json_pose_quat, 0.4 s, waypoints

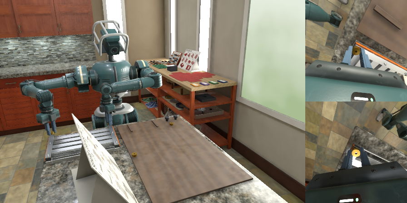R 362 -421 968, 0 0 -100, -64 76 0, 23. L 368 -102 969, 0 0 -100, 97 26 0, 23. Base. Camera 1627 -255 1524, -89 31 -33, 34 94 -3
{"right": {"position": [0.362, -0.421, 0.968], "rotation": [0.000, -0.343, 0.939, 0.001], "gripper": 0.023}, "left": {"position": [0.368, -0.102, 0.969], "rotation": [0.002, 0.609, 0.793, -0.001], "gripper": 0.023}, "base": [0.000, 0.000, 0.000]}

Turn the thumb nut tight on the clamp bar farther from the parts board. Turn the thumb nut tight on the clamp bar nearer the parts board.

{"right": {"position": [0.362, -0.421, 0.970], "rotation": [0.004, -0.343, 0.939, 0.003], "gripper": 0.037}, "left": {"position": [0.368, -0.102, 0.970], "gripper": 0.036}}
